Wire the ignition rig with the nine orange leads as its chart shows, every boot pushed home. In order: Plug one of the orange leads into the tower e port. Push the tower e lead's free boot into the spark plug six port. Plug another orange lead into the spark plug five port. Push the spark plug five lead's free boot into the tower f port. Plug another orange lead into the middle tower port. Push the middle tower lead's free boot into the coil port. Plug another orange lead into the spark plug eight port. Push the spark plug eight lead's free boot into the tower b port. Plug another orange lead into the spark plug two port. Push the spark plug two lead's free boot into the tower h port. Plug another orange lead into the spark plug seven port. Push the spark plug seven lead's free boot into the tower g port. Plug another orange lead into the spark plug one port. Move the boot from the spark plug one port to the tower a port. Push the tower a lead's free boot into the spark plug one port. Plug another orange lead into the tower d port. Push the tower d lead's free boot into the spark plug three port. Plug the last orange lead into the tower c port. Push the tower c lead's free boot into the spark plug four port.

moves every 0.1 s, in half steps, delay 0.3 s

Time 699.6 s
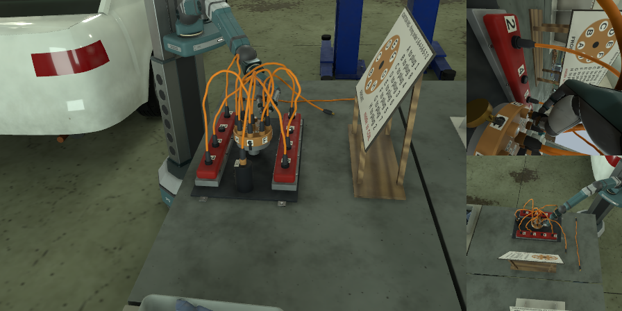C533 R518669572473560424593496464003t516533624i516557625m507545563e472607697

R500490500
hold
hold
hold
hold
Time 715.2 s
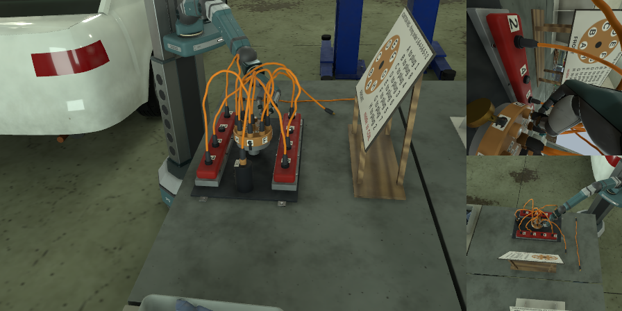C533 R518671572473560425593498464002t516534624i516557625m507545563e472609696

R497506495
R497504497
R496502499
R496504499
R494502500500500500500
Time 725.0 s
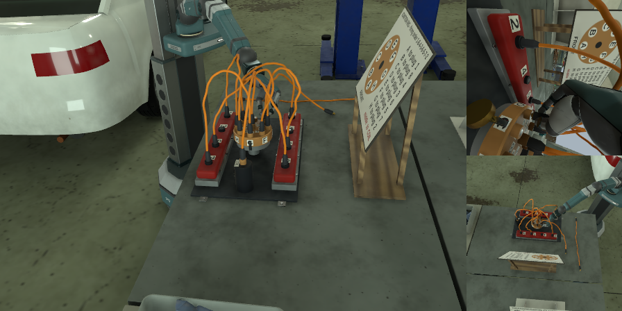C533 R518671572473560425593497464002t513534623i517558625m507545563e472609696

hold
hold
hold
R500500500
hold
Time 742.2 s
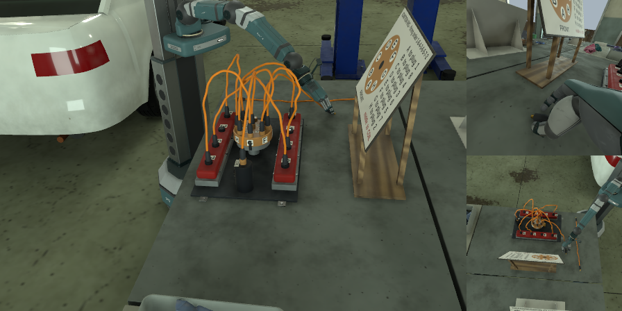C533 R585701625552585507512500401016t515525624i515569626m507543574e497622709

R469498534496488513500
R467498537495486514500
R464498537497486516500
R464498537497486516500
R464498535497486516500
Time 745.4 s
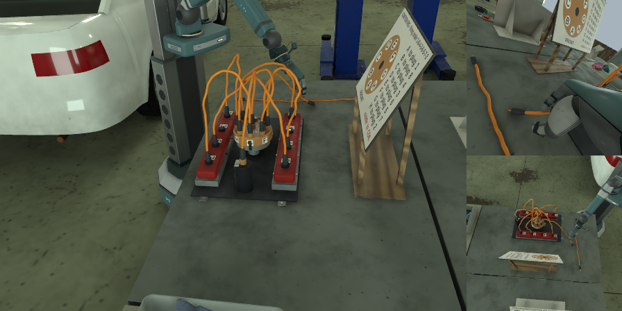C533 R560689643521597510540501408016t515525624i515569626m507543574e488588717

R522544506
R507534504
R503524503
R501512501500500500500
hold
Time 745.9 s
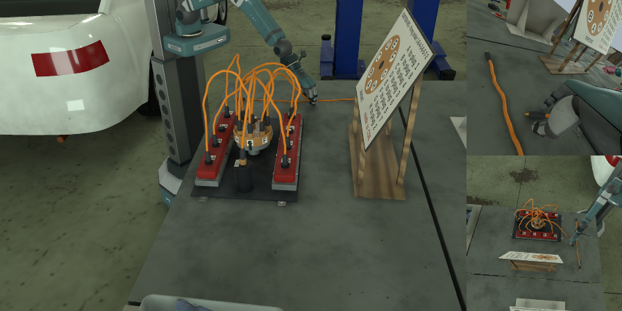C533 R569698645519598511545502411016t515525624i515569626m507543574e493597715

hold
hold
Rt500503500i500496500
Rt500504500i500494500
Rt500504500i500494500
Rt500504500i500494500
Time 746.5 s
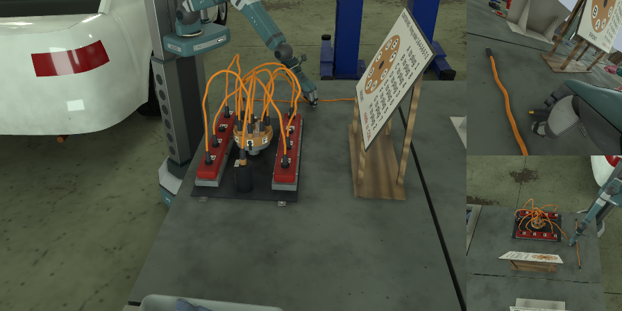C533 R569701645519598511545502411016t515525624i515569626m507543574e494599715

Rt500504500i501494500
Rt500504500i501494500
Rt500504500i501494500
Rt500503499i500495498
Rt501514496i502484494m500500498
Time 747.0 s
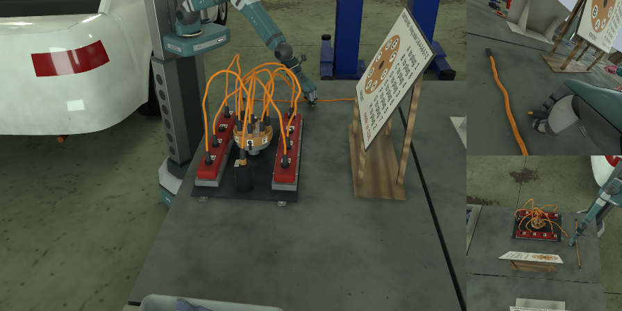C533 R569701645519598511545502411006t515530624i516560626m507543574e494599715

Rt503524491i505475488m500500497
Rt504530487i506471485m500500497
Rt504530487i506471485m500500497
Rt504530487m500500497
Rt503530487i506470484m500500497
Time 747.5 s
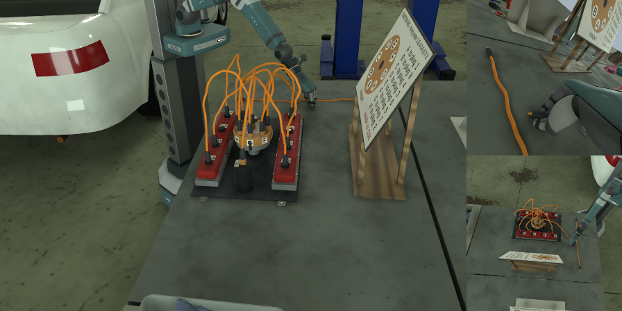C533 R569701645519598511545502411003t515532624i516556625m507543572e494599715

Rt504531486m500500497
Rt504532486i507468483m500500497
Rm500500497
R500502500m500500497
hold
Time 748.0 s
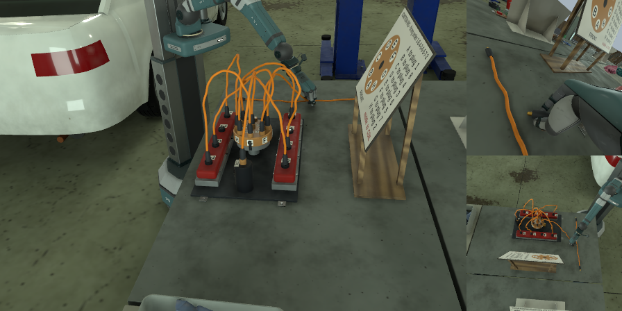C533 R569701645519598511545502411001t515533624i516556625m507543568e494599715

hold
Rm500501498
R500502500
hold
hold
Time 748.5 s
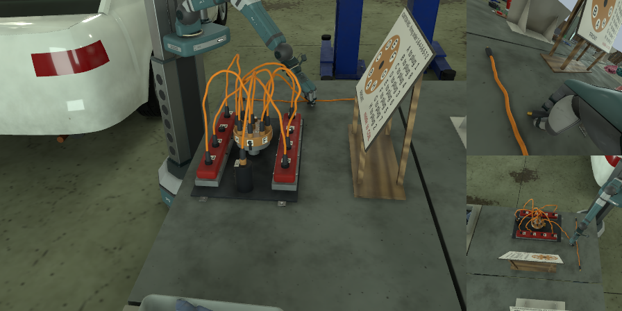C533 R569702645519598511545502411002t515533624i516556625m507544564e494599715

hold
Rt503528489i505472486
Rt501512496i502488495
Rt500499500i500501500
Rt500497500i499503500
Rt500496500i499504500
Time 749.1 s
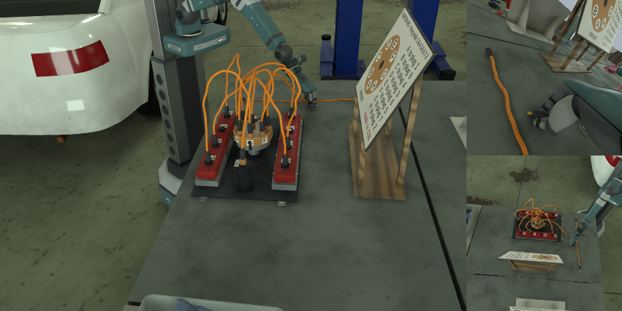C533 R569702645519598511545502411002t515533624i516556626m507545563e494599715

Rt501493500i499510500m500500503
Rm500499504
Rt501498500i500506500m500499508
Rt500501500
hold
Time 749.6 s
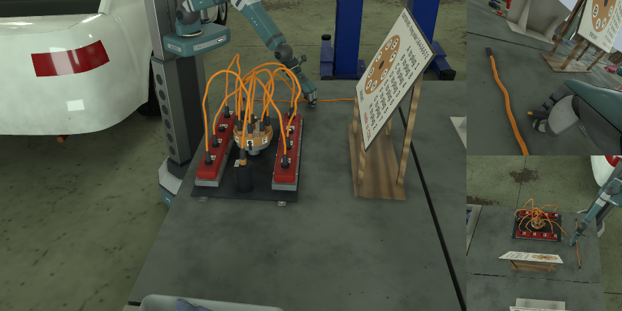C533 R570702645519598511545502411012t515527624i515563626m507544564e494599715

Rm499501503
R499494501m499500502
R497490506m500500502
R497490506m500500502
R500496503
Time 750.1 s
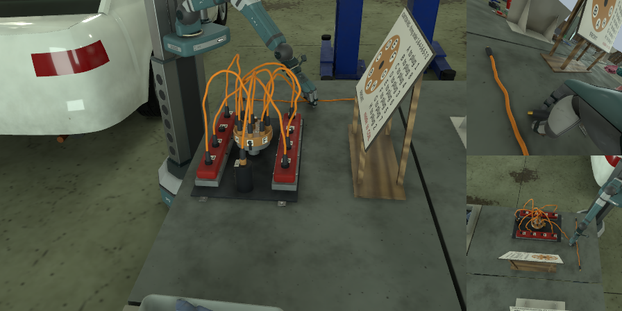C533 R570702645519598511545502411014t515526624i515567626m507544571e494599715

hold
hold
hold
hold
hold
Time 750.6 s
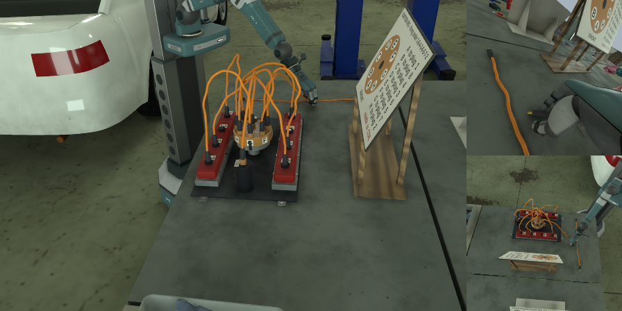C533 R569701646519597511545502411014t515526624i515567626m506544574e494597715

hold
hold
Rt500504500i500494500
hold
Rt500504500i500494500
Rt500504500i501494499
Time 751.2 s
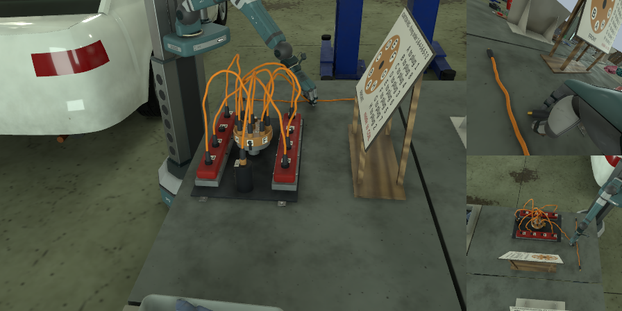C533 R569701646519597511545502411013t515527624i515566626m506544574e494597715

Ri501494500
Rt500501500i500498500
Rt501511497i502488496m500500499
Rt502523491i504476489m500500497
Rt504533486i506469483
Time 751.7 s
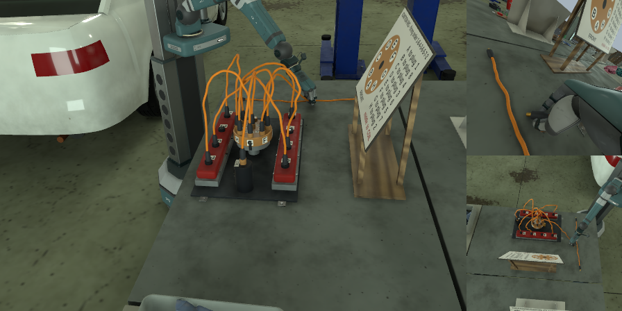C533 R569701646519597511545502411006t515531624i516559626m506544574e494597715

Ri506469483m500500497
Rt504532486m500500497
Ri506470484m500500497
Rm500500497
hold
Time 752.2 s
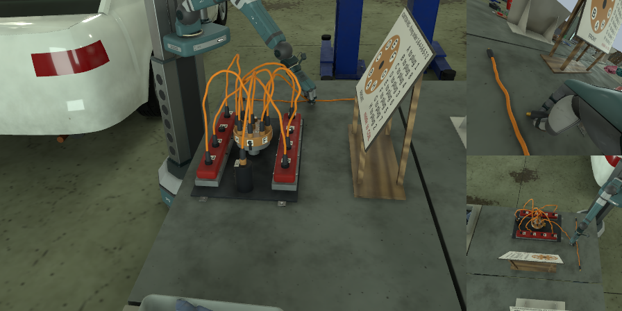C533 R569701646519597511545502411003t515532624i516556625m506544570e494597715

Rm500500497
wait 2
R500502500m500500497
hold
R500502500
hold
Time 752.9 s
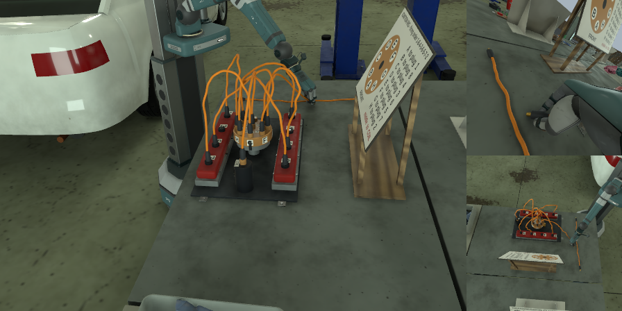C533 R569701646519597511545502411003t515533624i516556625m506544565e494598715

hold
hold
R497488500
R497472500499498501500
R494452497496496502500
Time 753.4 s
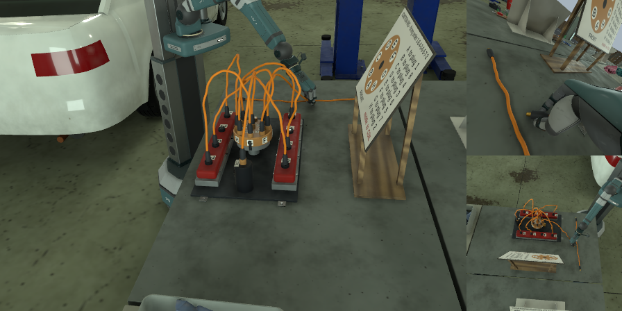C533 R569701646519597511545502411003t515533624i516556625m506544563e494598715

R489438498496496502500
R477422496492492503500
R470410495489488506500
R464406492485484508500
R460410491484484509500
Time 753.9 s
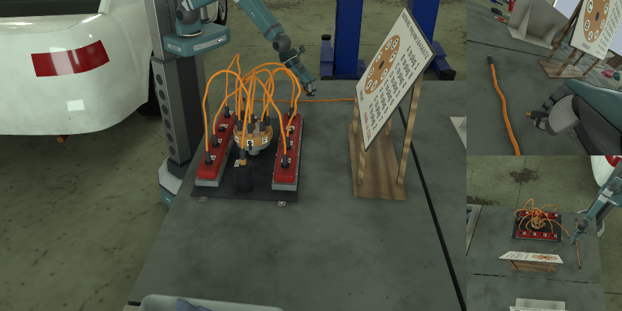C533 R567688645517598508548499412003t515533624i516556625m506544563e490589718

R454412488482484511500
R451414488482484511500
R448414489482484511500
R448416486482486511500
R445416483482486514500
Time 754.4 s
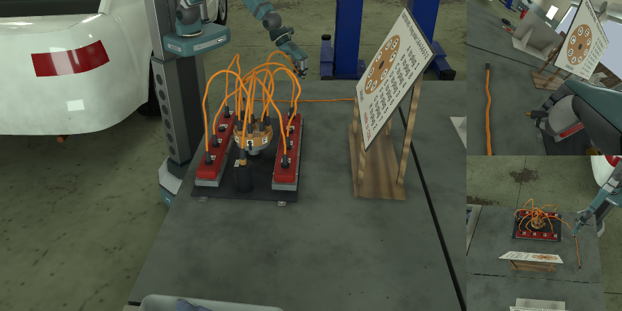C533 R557667642510599496559491420002t514533624i516556625m506544563e482576723

R445418483482486514500
R442420480482488514500
R441422479484490512500
R439424475484492512500
R438426474482492514500
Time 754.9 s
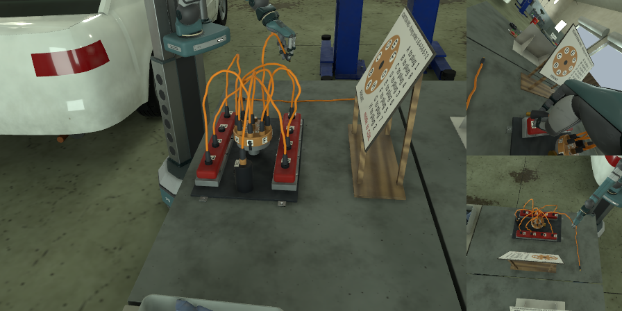C533 R541643638500598479571485431002t514533624i516556625m506544563e469563732

R435430471482492514500
R433434467484494515500
R430440461484496515500
R427446456484496515500
R424452453485498516500
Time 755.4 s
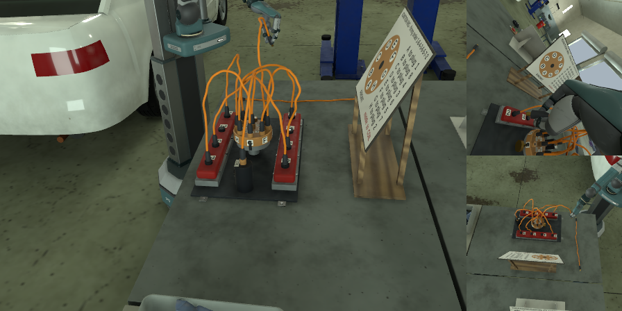C533 R525624631491593464578484439002t514533624i516556625m506544563e461557738

R422458449485498516500
R421466445485500516500
R420474442487502515500
R419484441487502515500
R416492441487502515500
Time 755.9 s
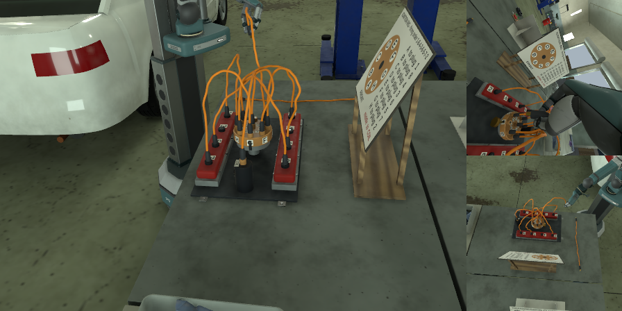C533 R508613620481586453581487443002t514533624i516556625m506544563e456556738

R415504442489504515500
R415512442491504513500
R418526445491504513500
R419534449492506512500
R423550455493506510500
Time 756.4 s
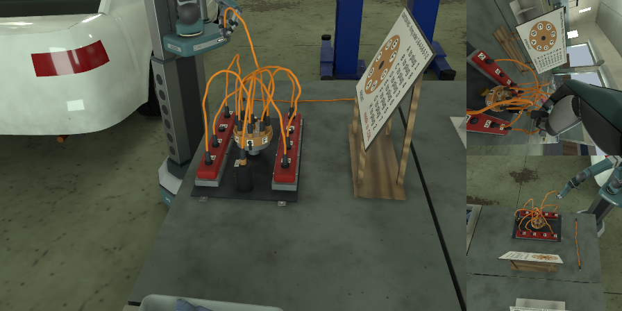C533 R485611603468577444581492442002t514533624i516556625m506544563e452559731

R430562458493504510500
R444574463495504509500
R456584468496504507500
R472592475
R486598479497500503500
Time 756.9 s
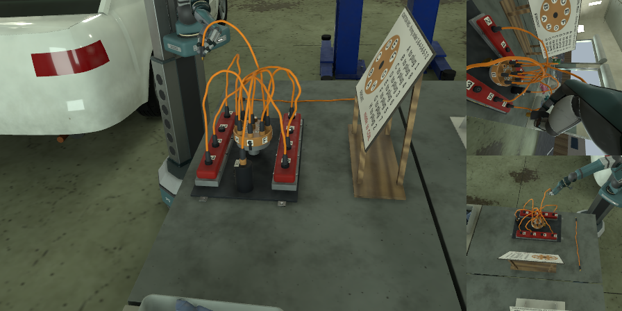C533 R467622592459570442579496439002t513533624i516556625m506544563e449563724

R503598484t507532485m500501499
R516598488499496501500t506532486i506469484
R530594487
R539592487500494500500
R547586486500494500500t505531487i505471485
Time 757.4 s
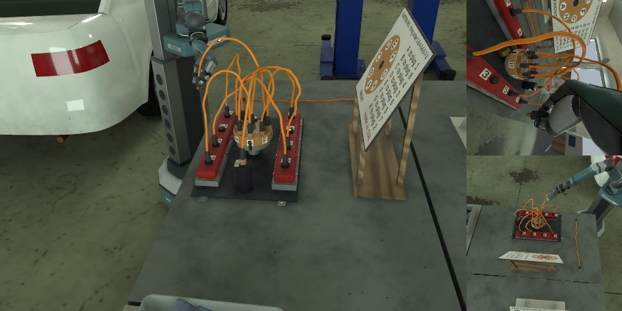C533 R464649586457568441579497439002t513533624i516556625m506545563e450573711

R552580490500492500500t504524491i504478490
R549570493500494500500t503517495i502485494m500500499
R539560495500494500500
R525544496
R515532498m500500501
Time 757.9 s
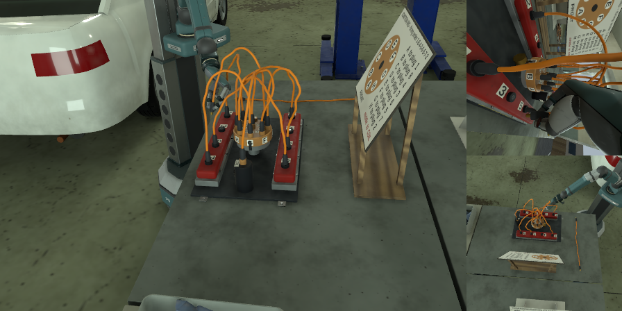C533 R475671583460568439583498444003t513532624i516556625m506545562e455586702

R506516500
hold
hold
hold
hold
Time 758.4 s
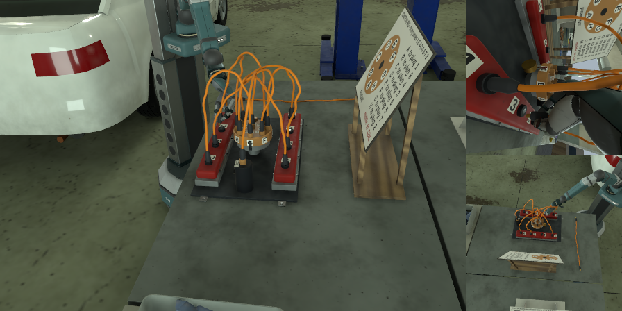C533 R479678582461568438584498445004t513532624i516556625m507545562e457591699

R500500500
hold
hold
hold
hold
R500500500
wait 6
R500500497501504493500
R500502494504510487500
R500502494506512484500
R500502494506512484500
R500502494506512484500
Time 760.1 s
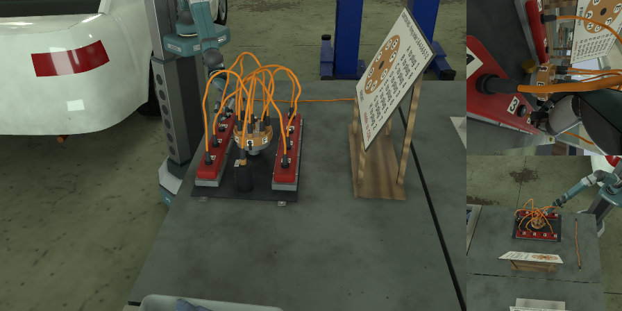C533 R479678582462569438583496444004t513532624i516556625m507545563e457591699

R500502494505510486500
R500502497504506490500
R500502500
R500504500
R500506500500500500500
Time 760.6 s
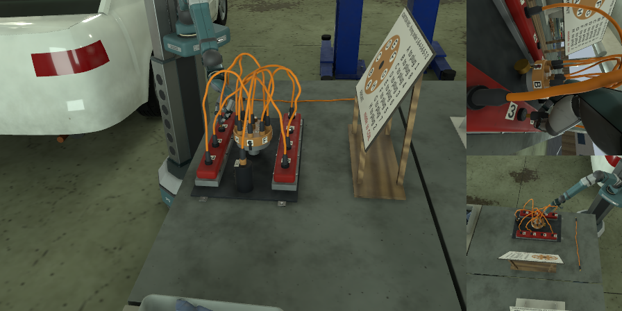C533 R479679581466577446576488436004t513532624i516556625m507545563e457592698

R500506500
R500506500
R500504500
R500506500
R500506500
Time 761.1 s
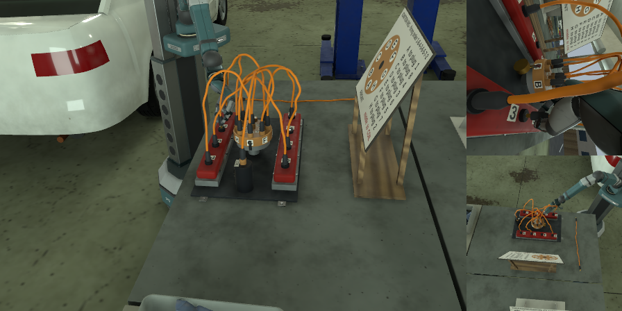C533 R479680581467578447575487435004t513532624i516556625m507545563e457593698

R500506500
R500506500t505521493i504481492
Rt505524492i504478491
Rt506527490i505475489
Rt506530488i505473487
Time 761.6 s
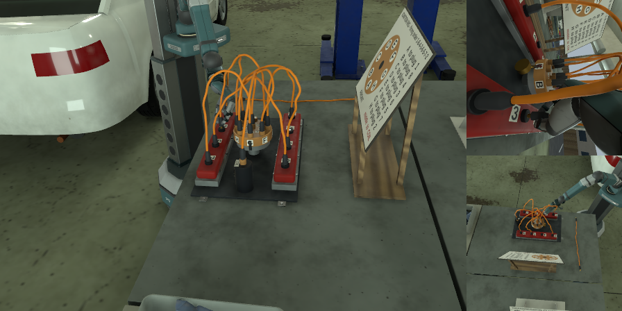C533 R479681581467578447575487435003t512532624i516556625m507545563e457594698

Rt507533486i506469484
Rt507535484i507468482
Rt507534485i506469483
R497506503t507533486
Ri506470484
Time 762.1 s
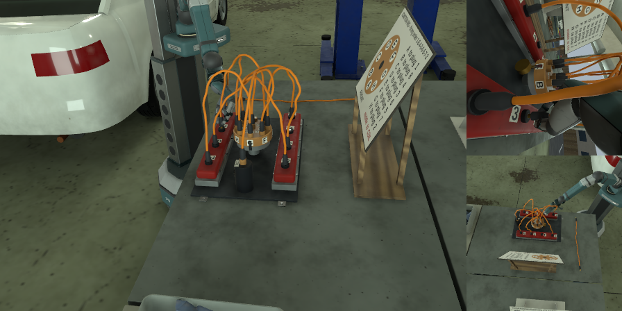C533 R479681581467578447575487435003t512533624i517555625m507545563e457594698

R496508502
R496512502t507532487i506470485
R496514502
R497516503
R497514503
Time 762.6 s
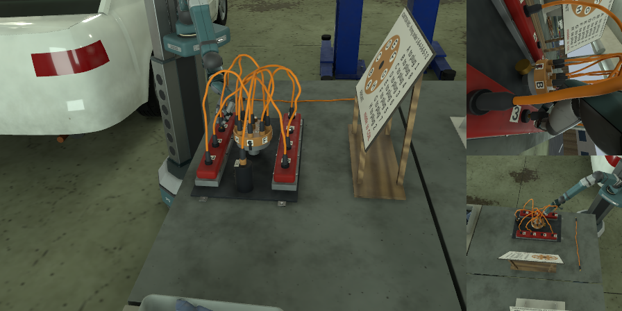C533 R479681581467578446575487435002t511533624i516555626m507545563e457594698

R497516503
R496520502
R496522502
hold
Rt508529488
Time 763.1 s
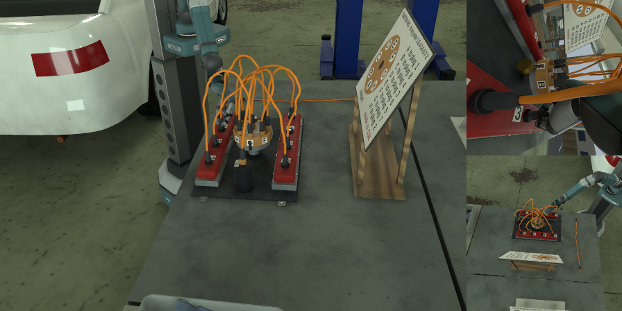C533 R479682581467577446575486435001t511534624i516557626m507545563e457594697

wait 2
R496520502
R496522502
R496524502
R497524503
hold
R497518503
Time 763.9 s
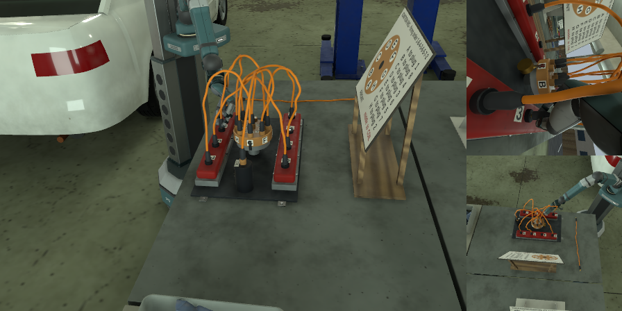C533 R479683581467577446575486435001t510535624i516557626m507545563e457595697

hold
hold
R496508502t504515495i503483494
R496500502t500499500i500499500
R496500502t500498500i500502500
Rt500496500i500504500
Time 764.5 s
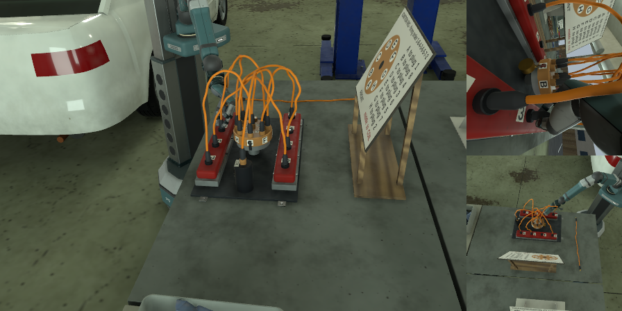C533 R479684581467577446575486435002t510535624i516557626m507545563e457595697

Rt501491500i499510499m500500502
Rt503491500i499511498m500501504
R500498500t504495500i500508498m500499504
Rt503499500i500502499m500498507
Rt502501500m500498506
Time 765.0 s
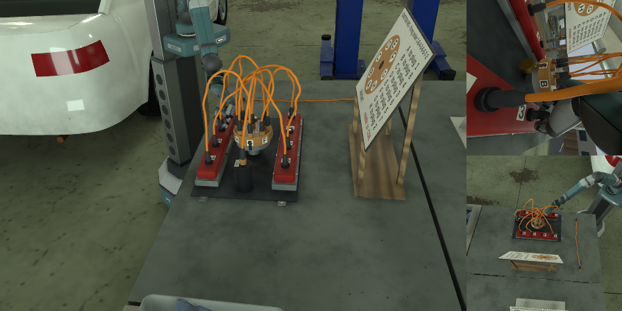C533 R479684581467578447575487435012t511528624i515564626m507545564e457595697

Ri500498501m499500507
Rm499500504
R500500500t501499500i500500501m500500504
R500492508m500501504
R501484520
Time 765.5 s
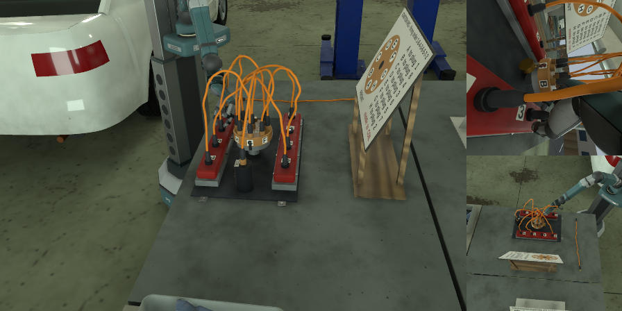C533 R479683581467578447575487435016t514525624i515569626m506543573e457594697

R496472534501498501500m500501501
R490462547503498503500i500499499m500500499
R478454563506498505500m500500498
R469450580509496511500
R463452595515492516500
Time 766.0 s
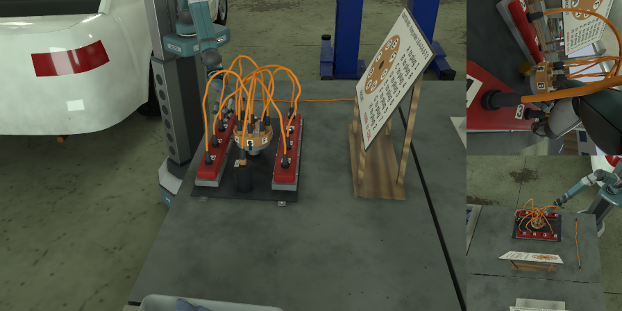C533 R478679586466578447575488435017t515524624i515569626m506544576e456589700

R462458608521488522500
R468466619530482527500
R480472624536476529500
R494482624543468533500
R505492617547462534500
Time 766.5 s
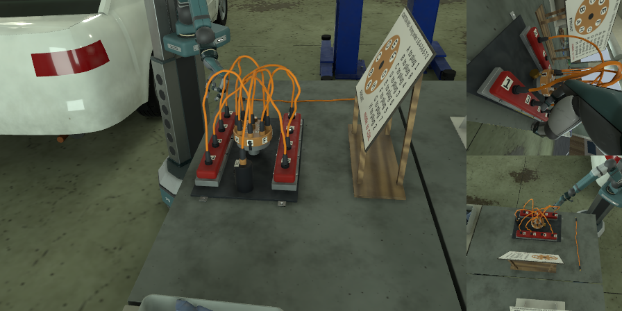C533 R470668610460579453580505440017t515524624i515568625m506544575e452570715

R514500604548458533500
R523506594550454531500
R530510583550452529500
R534514576551452527500
R536518570551452524500
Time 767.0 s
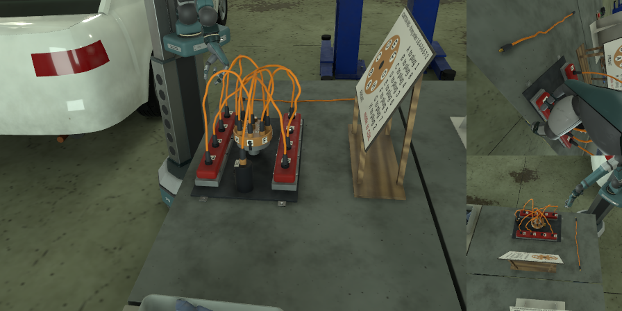C533 R471665643449580469586549483017t515524624i515568625m506544575e452559731

R539522565551452521500
R541526559551452521500
R543530554552450520500
R542534549553452518500
R543540544555454517500
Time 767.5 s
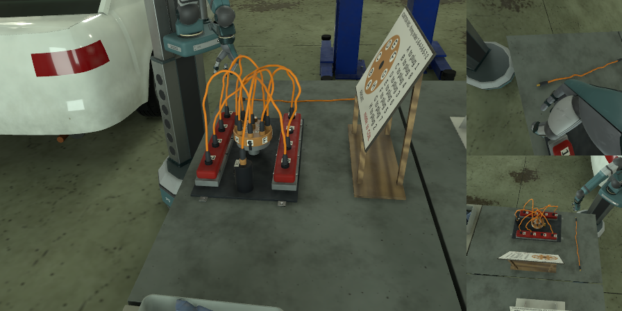C533 R480670661443580480568559542017t515524624i515568625m506544575e461564725

R545546540555456517500
R544550537555458514500
R544554532552462514500
R541554526549468512500
R531554520542474511500
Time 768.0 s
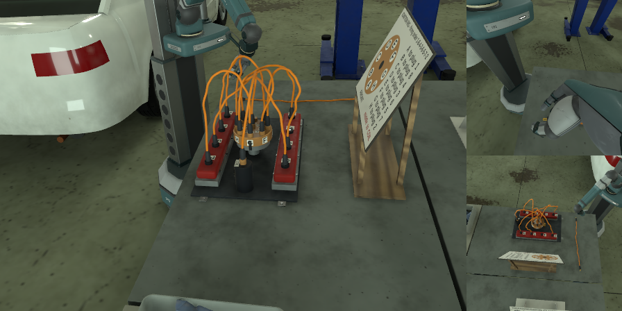C533 R492680673437578493533535588017t515524624i515568625m506544575e477583713

R522552514534482510500
R515544508523488507500
R509534505516494503500
R503518503507496501500
hold
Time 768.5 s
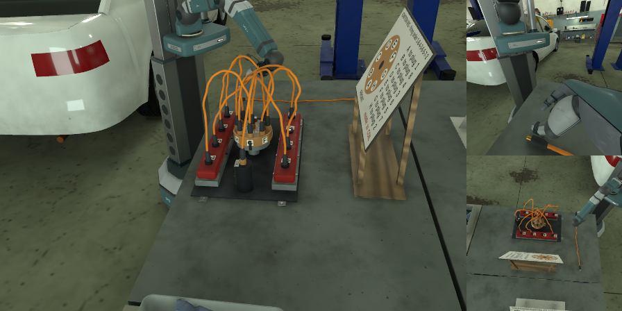C533 R499692678431572505512505599017t515524624i515568625m506544575e488604707

hold
R500500500
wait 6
R501500501
hold
hold
hold
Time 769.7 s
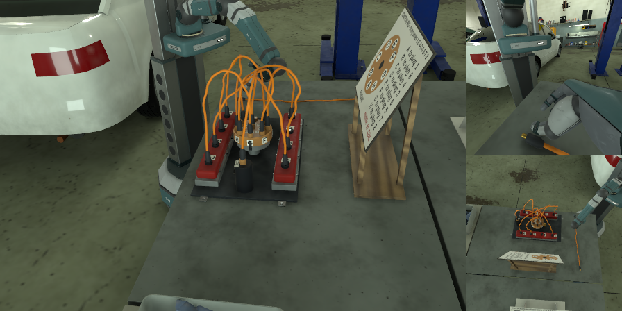C533 R500695679430571506510501599017t515524624i515568625m506544575e490611706

R498502490500502500500
R495504479500504500500
R491510468501506499500
R492516464501506499500
R494526471
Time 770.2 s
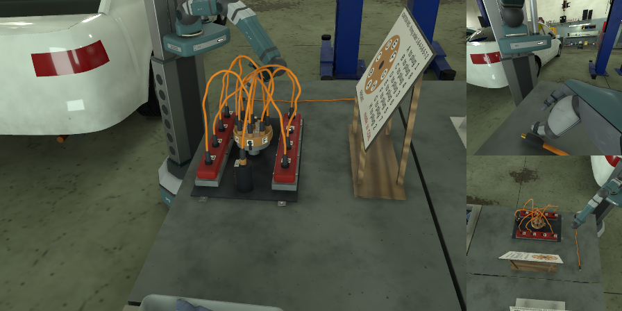C533 R500695678430571507510501599017t515524624i515568625m506544575e490612706

R498532485500502500500
R500528494
R501520499500500500500
R500510500
hold
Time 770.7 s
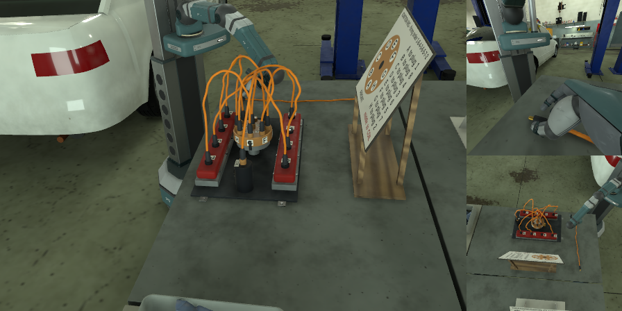C533 R498700671431572510515500599017t515524624i515568625m506544575e488623702

hold
Rt500504500i500497500
hold
Rt500504500i500496500
Rt500504500i500496500
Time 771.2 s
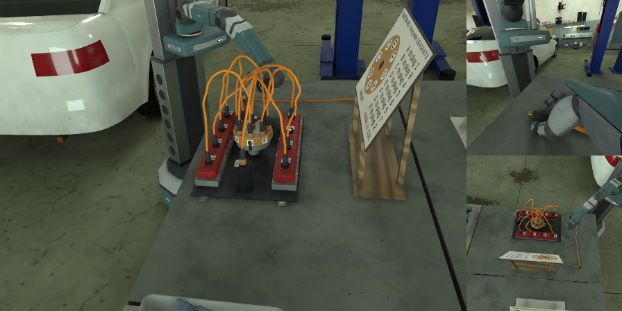C533 R498703671431572510515500599017t515524624i515568625m506544575e488625701

Rt500504500i500496500
Ri500496500
Rt500503500i500496500
Rt500504500i500496500
Rt500501500i500501500
